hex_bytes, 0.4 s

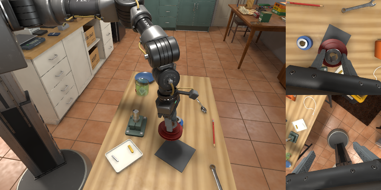R -428 175 299, 0 100 0, -82 0 -58, 110. L 105 490 438, 18 98 -9, -42 0 -91, 46. Camera 648, -1 62 78, 100 1 0

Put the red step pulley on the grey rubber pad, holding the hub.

801800800800800800000895858B327FD809813B92
